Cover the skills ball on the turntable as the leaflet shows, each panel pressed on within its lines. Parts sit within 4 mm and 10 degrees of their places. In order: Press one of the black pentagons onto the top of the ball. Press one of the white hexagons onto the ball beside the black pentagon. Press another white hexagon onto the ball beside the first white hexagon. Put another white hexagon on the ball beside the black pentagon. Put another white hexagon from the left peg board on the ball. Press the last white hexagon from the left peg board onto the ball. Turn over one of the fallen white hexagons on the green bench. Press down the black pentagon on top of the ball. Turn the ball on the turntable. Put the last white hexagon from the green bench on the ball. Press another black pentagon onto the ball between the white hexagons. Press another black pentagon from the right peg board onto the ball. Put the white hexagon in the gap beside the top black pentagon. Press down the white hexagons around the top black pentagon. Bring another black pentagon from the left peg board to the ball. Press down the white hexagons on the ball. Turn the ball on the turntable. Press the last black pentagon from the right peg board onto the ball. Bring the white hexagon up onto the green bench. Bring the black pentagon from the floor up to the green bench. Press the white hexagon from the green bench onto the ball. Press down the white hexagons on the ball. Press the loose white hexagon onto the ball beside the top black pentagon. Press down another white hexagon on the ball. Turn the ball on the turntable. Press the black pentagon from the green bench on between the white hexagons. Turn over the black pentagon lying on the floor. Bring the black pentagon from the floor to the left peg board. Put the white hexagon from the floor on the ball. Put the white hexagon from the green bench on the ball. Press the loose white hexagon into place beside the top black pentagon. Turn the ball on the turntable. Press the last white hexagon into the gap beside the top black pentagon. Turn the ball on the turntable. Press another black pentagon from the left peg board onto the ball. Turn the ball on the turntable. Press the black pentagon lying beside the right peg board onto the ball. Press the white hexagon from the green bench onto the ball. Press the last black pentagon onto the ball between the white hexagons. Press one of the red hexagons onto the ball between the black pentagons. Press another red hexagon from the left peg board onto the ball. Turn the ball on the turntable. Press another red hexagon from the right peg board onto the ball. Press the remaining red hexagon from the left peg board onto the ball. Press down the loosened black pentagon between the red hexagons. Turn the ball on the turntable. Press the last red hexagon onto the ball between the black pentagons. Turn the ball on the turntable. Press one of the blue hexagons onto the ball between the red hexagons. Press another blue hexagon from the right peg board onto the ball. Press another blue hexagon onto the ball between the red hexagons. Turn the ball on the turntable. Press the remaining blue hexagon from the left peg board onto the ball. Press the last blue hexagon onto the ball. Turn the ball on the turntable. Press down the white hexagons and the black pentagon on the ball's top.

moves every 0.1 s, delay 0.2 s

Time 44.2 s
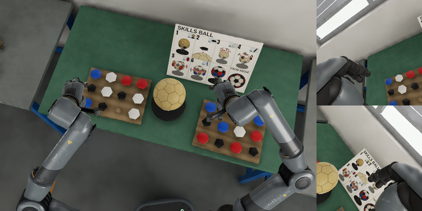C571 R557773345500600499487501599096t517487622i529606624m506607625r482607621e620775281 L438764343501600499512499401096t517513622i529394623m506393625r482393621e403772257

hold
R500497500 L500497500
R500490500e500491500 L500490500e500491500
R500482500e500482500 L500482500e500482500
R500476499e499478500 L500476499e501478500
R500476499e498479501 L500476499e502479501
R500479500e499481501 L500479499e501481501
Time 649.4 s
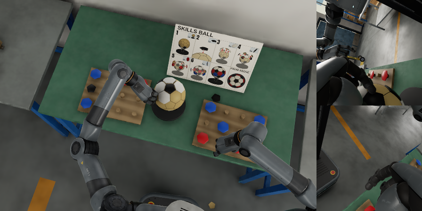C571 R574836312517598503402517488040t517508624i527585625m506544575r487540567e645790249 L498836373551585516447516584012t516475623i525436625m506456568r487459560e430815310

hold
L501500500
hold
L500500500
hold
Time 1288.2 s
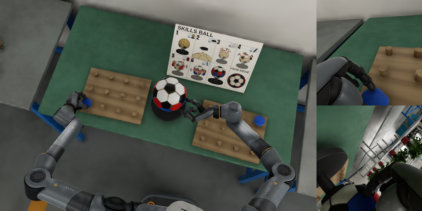C571 R534852368421501562441527424021t517520624i526570625m506543569r487541561e623815283 L411880383540591513542494409020t516479624i526429625m506455564r486457557e396794274

Rt501500500i500503500m500500505r500500504 Lr500501501
Lt501493499i500507498
Ri500503501r500500502
Lt501492499r500500499
Lt501489498i499511498
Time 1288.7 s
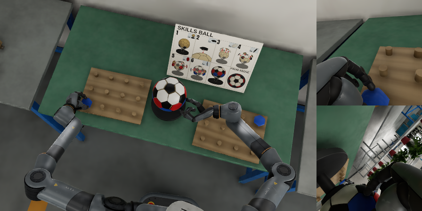C571 R534853368421501562441527424022t517519624i526572624m506543575r487541566e623816283 L411880383540591513542494409020t517479624i526429625m506455565r487458558e396794274

R498500501i500503501 Lt501485497i499514497m500500499r500499499
R497500502500499499500i500504501 Li499515496
R496499503500498499500 Li499514496
R494499503499498499500 Lt502487498i499513497
R493499504499498499500i500504500 Lt502488498i499511497
Rt499500500 Lt502489498
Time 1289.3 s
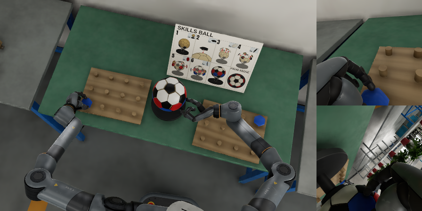C571 R534852369421502561442527423022t517520624i526572625m506544575r487540567e622815284 L411880383540591513542495409020t516479623i526429625m506455564r486457557e396794274

R493499504t499499500i500504500 Lt502491498i499509498
R492499503500499500500
L498503500i499508498
Li499510498
Ri500504501 Lt502488498i499512497
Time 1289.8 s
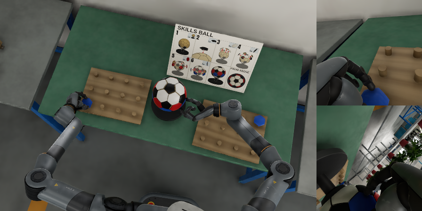C571 R534852369419503559444527422022t517520623i526573625m506544575r487540567e621814285 L411880383540591513542495409020t516479623i526429625m506455564r486457557e396795274

R492499503500498499500t499498501 Lt502487498i499514497
R492499504500497499500e494494508
Re495495506
R492499503500498499500 Lt501488498i499512497
Lt501491498i499510497
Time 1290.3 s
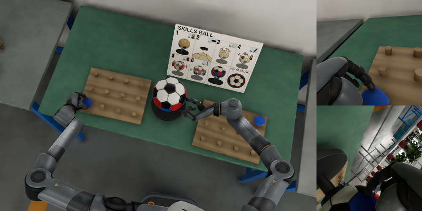C571 R534852369419504558445527421021t517520623i526573625m506544575r487540567e621813286 L411880383540591513542495409020t516478623i526429625m506455564r486457557e396795274

Rt498497500 Lt501493499i499508498
L499503501t501494499i500506499
R493500501501501501500t498496500 L499503502t501492499i499508499m500500501r500500501
R495500499501502501500t498496501 Lt501490498i499510498
R497501499500502501500 Lm500500499r500501500
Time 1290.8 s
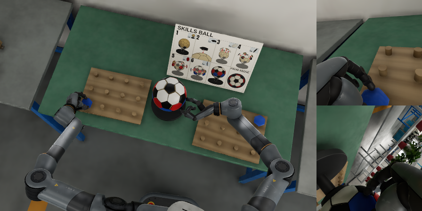C571 R534852369418504558446528421022t517520623i526573625m506544575r487540567e621813286 L411880383540591513542495409020t516479624i526429625m506455564r486457557e396795274

R498501499500502502500 Lt501492499i500508498m500500499r500500499
R499501499501502501500i501506500 Lt501493499i500507498
R501501498t499499500 L499502500i500506499m500500501
R501500499500500500500i500504500 L500502500r500500501
Rt501501500i500498500 Lt500490498i499509498
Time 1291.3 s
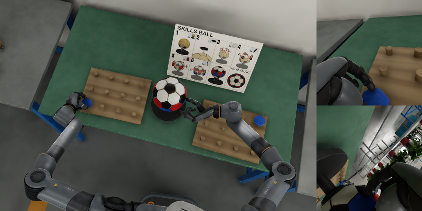C571 R534853368421502561442527424026t516517624i526575625m506544575r487540567e623814284 L411880383540591513542494410020t517480624i526430625m506455564r486457557e396795274

Rt501502500i500496500 L500502501
Li499508498m500500499r500500499
Rt501500500i500499500 Lt501491498
R501501500i500501500
R502501499 Lt501490498i499509498
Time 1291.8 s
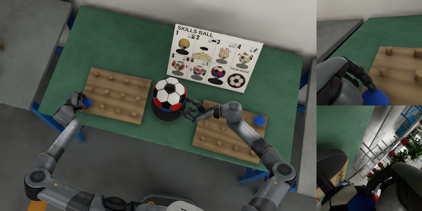C571 R535853368421502561441527424024t516519624i526574625m506544575r487540567e623814283 L411880383540591513542494410020t516480624i526430625m506455564r486457557e396795274

R504501498 L500502500t501488498i499510497
R505501497 Lt502486498i499512497
R507502495 L499502499
R510502493499501501500 Lt502484497i499514496
R516501490497503501500 Lt502485497i499513496
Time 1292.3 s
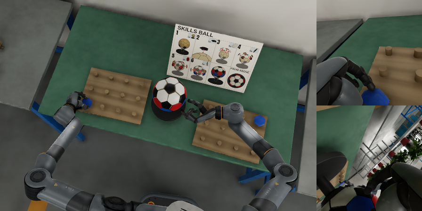C571 R537853367421502561441527424025t517518624i526575625m506544575r487540567e624814282 L411880383540591513542494409020t516480623i526430625m506455564r486457556e396795274

R520499487494506502500t500498500i500502500 Lt501487498i499512497
R517496487489511504500t500492500i501507500
R513492489486515505500t500487500i501512500
R508488492483517506500t500483499i502516500
R504484495482518507500t500482499i502517500 Lt501488498i499511498
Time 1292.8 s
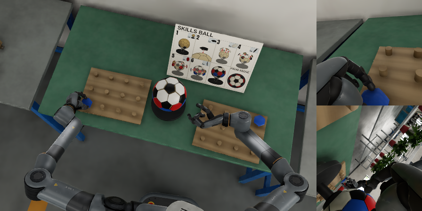C571 R546852361430507571431515430031t517514624i526579625m506544575r487540567e632813273 L411880383540591513542494409020t516479624i526430625m506455564r486457556e396794274

R499481498482519507500 Lt501489498i499510498
R495480500481520507500 Lt501490498i499509498
R492478502481520507500t500498500 Lt501492498i499508498
R489475504482519507500 Lt501493499i499506499
R486474507482519507500 Lt501494499m500500501r500500501
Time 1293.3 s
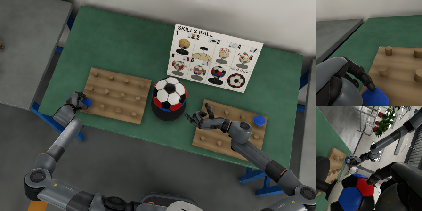C571 R547843360456528585410484459061t517494623i528598625m506544575r487540567e639810261 L411880383540591513542494409020t516479624i526429625m506455564r486457556e396794274

R484474509481519507500 Lt501491499i499508498
R482473510481519506500
R480473512482520506500
R479473513482520507500e479513530 Lm500500499r500500499
R478475514482519507500
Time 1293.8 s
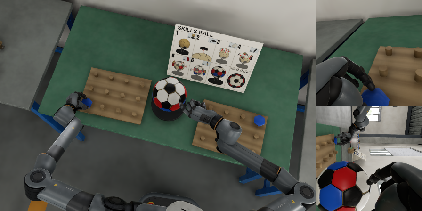C571 R540830364482555582406466503061t517494623i528598625m506544575r487540567e637811264 L411880383540591513542494409020t516479624i526429625m506455564r486457557e396794274

R477477515482519506500
R477478516481520506500
R477481516481520507500
R478484515482520507500
R479488515482519506500
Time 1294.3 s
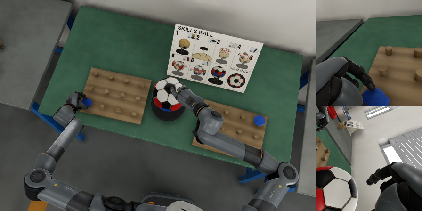C571 R529818371500580560421464549061t517494623i528598625m506544575r487540567e623813283 L411880383540591513542494409020t516479624i526429625m506455563r486457556e396794274

R480491515481519506500
R482496514481519506500
R484501512482519506500
R488505510484518506500
R491509508485516506500
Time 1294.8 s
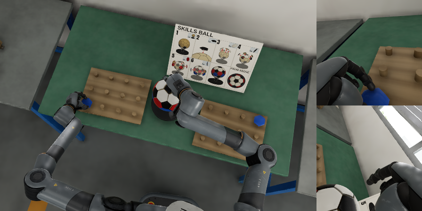C571 R518815377506596526449481584061t517494623i528598625m506544575r487540567e602807300 L411880383540591513542494409020t516479624i526429625m506455563r486457556e396794274

R494513507488513504500
R496515505492509503500
R497514503495505502500
R499513501497503501500
R500508501
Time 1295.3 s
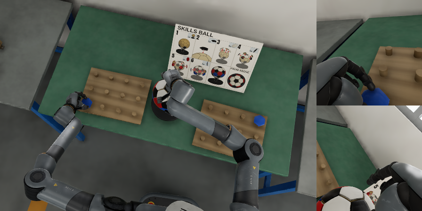C571 R514821380501600502473499596061t517494623i528598625m506544575r487540567e590805305 L411880383540591513542494409020t517479624i526429625m506455563r486457556e396794274

R500503501
hold
hold
R503504502
R506507504
R507509504
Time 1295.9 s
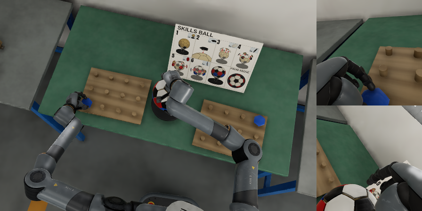C571 R514824380500600500474500597061t517494623i528598625m506544575r487540567e589806305 L411880383540591513542494409020t517479624i526429625m506455563r486457556e396794274

R506510503
R503510502e505502498
R500510501
R500510500
R500509500500498500500
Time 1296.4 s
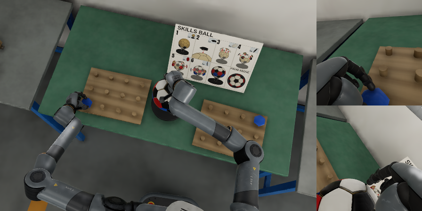C571 R517828382500600500474500597061t517494623i528598625m506544575r487540567e591808304 L411880383540591513542494409020t517479624i526429625m506455563r486457556e396794274

R500508501500491500500
R500507502499482500500t500502501
R500506502499470499500
R499505502499461499500t499505502i500497501 Lt501491498i499509498
R498505502499457500500t499506501i500495501
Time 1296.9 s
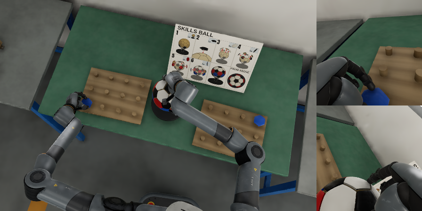C571 R517831382500600500461500592066t518490623i529601624m506544575r487540567e593809303 L411880383540591513542494409020t517479624i526429625m506455563r486457556e396795274

R497505501499456500500t499506501
R497505501500456500500t498507501i499494501 Lt501490498i499510498
R498505501499456500500i499493501 Lt501488498i499511497
R498505500499459499500t499508501 Li499512497
R497505500500463500500t498506501i499492502
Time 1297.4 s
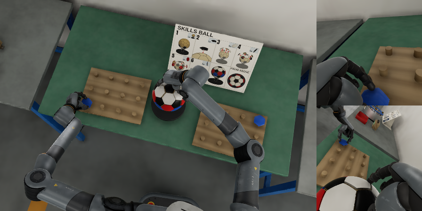C571 R516831382500600501408500539065t517491622i529602624m506544575r487540567e589804305 L411880383540591513542494409020t516479623i526429625m506455563r486457556e396795274

R498505499500471500500t499505500
R498505499499478500500t498501499i499491502
R499505500499486499500t498497498i499491502
hold
R501505500500498499500t499500500i499492502
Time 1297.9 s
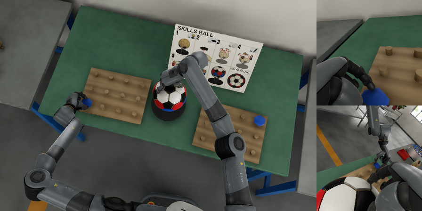C571 R515831382499600500402499480064t516491621i529601624m506544575r487540567e567791308 L411880383540591513542494409020t516479623i526429625m506455563r486457556e396795274

Rt499500501
Rt500500502i499495502
R502503501t501500501i500496502 Lt501489498i499511498
R502500501t501499500i500497501
R501497501t502498500i500498501
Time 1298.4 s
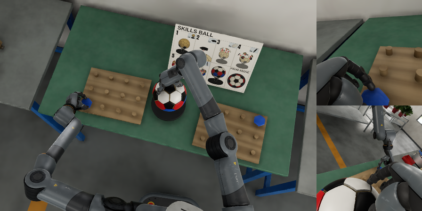C571 R515831382499600500403499475067t515488620i528599625m506544575r487540567e561787308 L411880383540591513542494410020t516479624i526429625m506455563r486457556e396794274

R501494501t501501502i500499500 Lt501490498i499510497
R501492501t501502503i500501500 Lt501491499i499508498
R500493500500501499500i500503499e508501501 Lt501493499i499507498
R500494500500503500500i500504499e520508504 Lt501492499r500500501
R501495501500505500500i500504499e523512504 Lt501491498i499508498
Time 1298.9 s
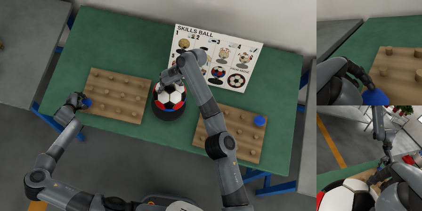C571 R515828382500600500403500475066t516489622i528598626m506544575r487540567e559785307 L411880383540591513542494409020t516479624i526429625m506455563r486457556e396794274

R500495501500511500500e529515503 Lt501490498i499509498
R499493501500517500500t500502501i500499500 Lt501488498i499511498
R500494500500522500500t500506502 Lt502486497i499512497r500500499
R500493500500525501500t500511503i499494502m500500499r500500499 Lt502485497i499514496
R500494500500527501500t500503501i500498500m500501500r500501500 Lt502486498i499513497
